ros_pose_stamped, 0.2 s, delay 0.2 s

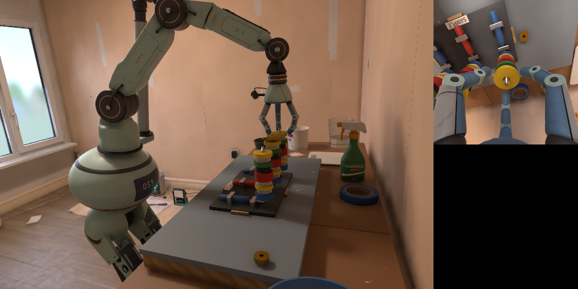R 530 117 990, 0 0 -100, 73 68 0, 58, tips 0 -37 146, 32 19 147, -32 19 147. Base. Camera 713 -818 1196, -39 88 -25, 92 38 -8
pose: {position: {x: 0.5300, y: 0.1170, z: 0.9901}, orientation: {x: -0.398, y: -0.917, z: -0.002, w: 0.000}}
gripper: {position: 0.0584}
thumb: {thumb_x: 0.0000, thumb_y: -0.0374, thumb_z: 0.1464}
index: {index_x: 0.0322, index_y: 0.0186, index_z: 0.1466}
middle: {middle_x: -0.0320, middle_y: 0.0186, middle_z: 0.1467}
base: {forward: 0.0000, left: 0.0000, turn_left: 0.000}

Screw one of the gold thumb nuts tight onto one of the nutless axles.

pose: {position: {x: 0.5301, y: 0.1170, z: 1.0524}, orientation: {x: -0.164, y: -0.986, z: -0.002, w: 0.000}}
gripper: {position: 0.0452}
thumb: {thumb_x: 0.0000, thumb_y: -0.0307, thumb_z: 0.1463}
index: {index_x: 0.0259, index_y: 0.0151, index_z: 0.1465}
middle: {middle_x: -0.0261, middle_y: 0.0145, middle_z: 0.1467}
base: {forward: 0.0000, left: 0.0001, turn_left: 0.000}
